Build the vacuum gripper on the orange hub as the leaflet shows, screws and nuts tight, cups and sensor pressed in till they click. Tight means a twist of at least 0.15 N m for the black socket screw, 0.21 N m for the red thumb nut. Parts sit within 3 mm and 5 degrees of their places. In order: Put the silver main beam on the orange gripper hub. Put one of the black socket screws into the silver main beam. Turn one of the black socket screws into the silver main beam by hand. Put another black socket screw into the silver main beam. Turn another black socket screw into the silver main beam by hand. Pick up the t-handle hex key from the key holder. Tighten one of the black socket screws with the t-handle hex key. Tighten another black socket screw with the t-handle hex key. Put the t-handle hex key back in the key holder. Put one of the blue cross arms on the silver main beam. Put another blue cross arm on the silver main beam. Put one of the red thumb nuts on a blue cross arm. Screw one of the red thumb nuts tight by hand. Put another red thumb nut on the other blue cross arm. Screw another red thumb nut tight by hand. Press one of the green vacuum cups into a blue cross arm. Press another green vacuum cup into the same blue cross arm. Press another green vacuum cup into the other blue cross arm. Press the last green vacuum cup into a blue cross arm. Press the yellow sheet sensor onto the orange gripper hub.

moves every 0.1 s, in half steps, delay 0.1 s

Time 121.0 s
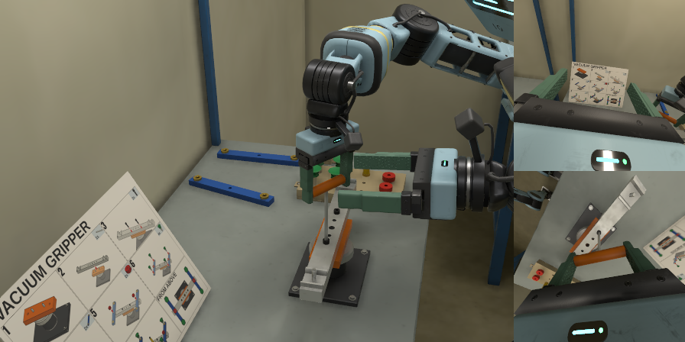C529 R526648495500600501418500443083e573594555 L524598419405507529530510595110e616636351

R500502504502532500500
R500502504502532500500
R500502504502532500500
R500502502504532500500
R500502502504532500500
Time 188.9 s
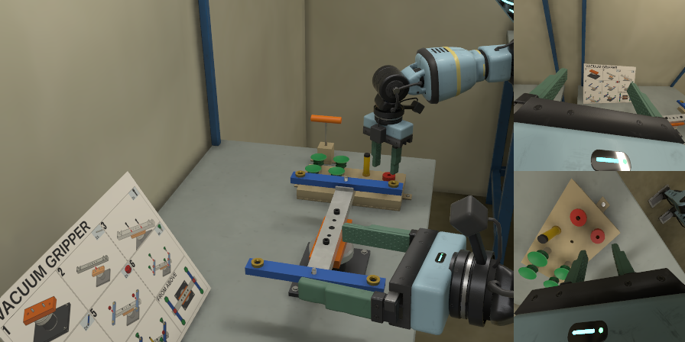C529 R572685576501600500564499423044e647618573 L512597378411507546546510588110e590636295

R504530508e502508500
R502514502e502502500
R498502500
hold
hold
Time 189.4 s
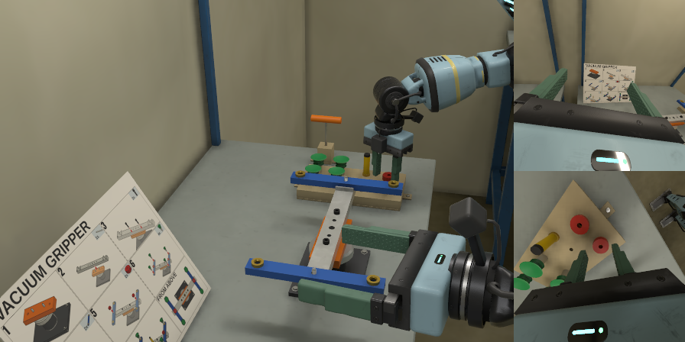C529 R572691578501600500566499425044e647620574 L512598378411507546546509588110e591636295

hold
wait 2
R502522498500498500500
R502544496
R502544496500498500500
R500528500
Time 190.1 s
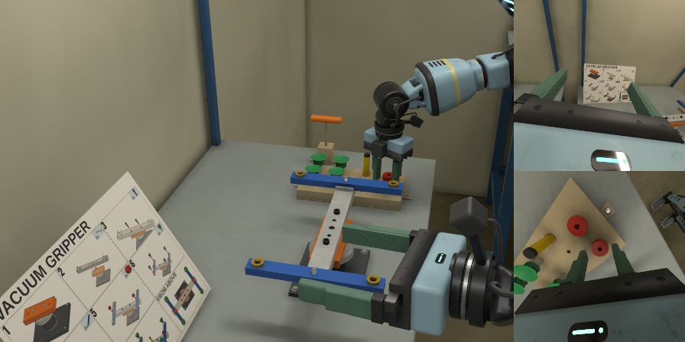C529 R573695577501600500567499425044e647621574 L512598378411507546546510588110e591636295

R500514500
hold
hold
R500500500500500500460
R500500500500500500460
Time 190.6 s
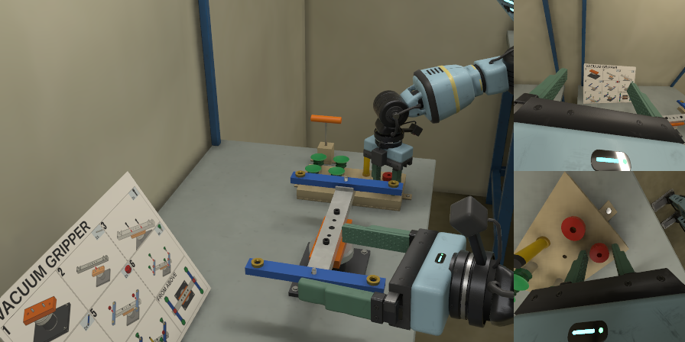C529 R573699577501600500567500426044e646623574 L512598378411507546546510588110e591636295

R500500500500500500460
R500500500500500500471
hold
hold
R500472500500496500500
R498442496500490500500
